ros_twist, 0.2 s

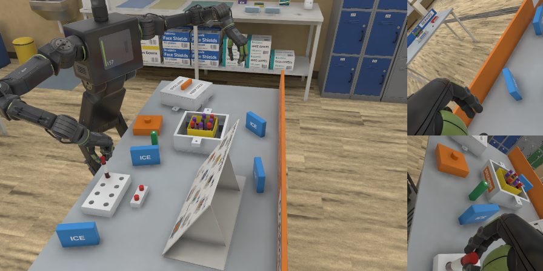R 400 -348 128, 0 0 -100, 3 100 0, 10, tips 15 33 124, 25 57 126, 7 58 125, -10 42 57, -22 42 52. L 468 389 296, 0 0 -100, -100 0 0, 30, tips 15 -24 125, 23 -69 126, 6 -69 125, -10 -40 66, -22 -39 59. Base. Camera 1288 -823 865, -53 63 -57, 77 64 -1

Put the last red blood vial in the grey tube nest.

right_twist: {linear: {x: -0.001, y: 0.002, z: 0.046}, angular: {x: 0.00, y: 0.00, z: 0.00}}
right_gripper: {position: 0.000}
right_thumb: {thumb_x: 0.000, thumb_y: 0.000, thumb_z: 0.000}
right_index: {index_x: 0.000, index_y: 0.000, index_z: 0.000}
right_middle: {middle_x: 0.000, middle_y: 0.000, middle_z: 0.000}
right_ring: {ring_x: 0.000, ring_y: 0.000, ring_z: 0.000}
right_little: {little_x: 0.000, little_y: 0.000, little_z: 0.000}
left_twist: {linear: {x: 0.000, y: 0.000, z: 0.000}, angular: {x: 0.00, y: 0.00, z: 0.00}}
left_gripper: {position: 0.030}
left_thumb: {thumb_x: 0.000, thumb_y: 0.000, thumb_z: 0.000}
left_index: {index_x: 0.000, index_y: 0.000, index_z: 0.000}
left_middle: {middle_x: 0.000, middle_y: 0.000, middle_z: 0.000}
left_ring: {ring_x: 0.000, ring_y: 0.000, ring_z: 0.000}
left_little: {little_x: 0.000, little_y: 0.000, little_z: 0.000}
cmd_vel: {linear: {x: 0.000, y: 0.000}, angular: {z: 0.00}}
